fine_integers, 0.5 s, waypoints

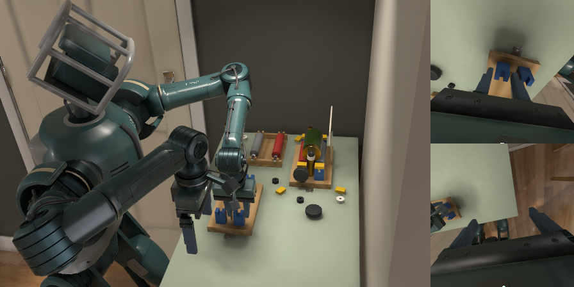R 363 -201 271, 0 -1 -100, 0 -100 1, 110. L 375 91 67, 0 20 -98, -100 -1 0, 39. Base. Camera 635 -919 957, -25 81 -53, 97 23 -9
36319,-20053,27087,31341,3,-10,11000,37458,9139,6721,-21248,21094,2093,3897,0,0,0

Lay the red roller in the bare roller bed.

36305,-20057,27092,31341,3,-7,11000,37916,12581,14870,-24048,18380,2248,4773,-19,12,0
